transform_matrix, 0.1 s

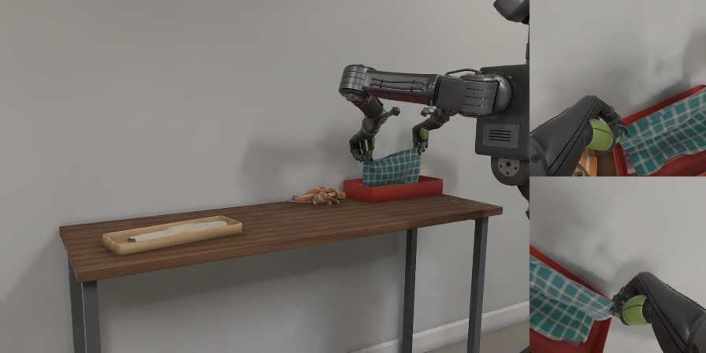R 612 -160 172, 16 0 -99, 99 0 16, 0, tips 15 41 125, 22 51 126, 4 49 126, -13 47 122, -27 49 109. L 611 95 156, 13 -31 -94, -99 -2 -13, 0, tips 15 -45 122, 21 -57 125, 4 -56 125, -12 -51 121, -28 -53 110. Base. Camera -851 1285 376, 88 -45 -16, -46 -89 0
right matrix: -0.001 0.988 0.155 0.612 1.000 0.002 -0.003 -0.160 -0.004 0.155 -0.988 0.172; gripper: 0.000; thumb: 0.015 0.041 0.125; index: 0.022 0.051 0.126; middle: 0.004 0.049 0.126; ring: -0.013 0.047 0.122; little: -0.027 0.049 0.109
left matrix: -0.025 -0.991 0.133 0.611 -0.949 -0.018 -0.313 0.095 0.313 -0.134 -0.940 0.156; gripper: 0.000; thumb: 0.015 -0.045 0.122; index: 0.021 -0.057 0.125; middle: 0.004 -0.056 0.125; ring: -0.012 -0.051 0.121; little: -0.028 -0.053 0.110
base: 0.000 0.000 0.000

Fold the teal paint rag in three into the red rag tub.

right matrix: -0.001 0.989 0.146 0.606 1.000 0.002 -0.005 -0.161 -0.005 0.146 -0.989 0.166; thumb: 0.018 0.066 0.114; index: 0.019 0.035 0.119; middle: 0.005 0.041 0.123
left matrix: -0.024 -0.993 0.117 0.606 -0.937 -0.018 -0.349 0.096 0.349 -0.118 -0.930 0.150; thumb: 0.017 -0.060 0.115; index: 0.020 -0.045 0.120; middle: 0.005 -0.051 0.122; ring: -0.012 -0.052 0.121
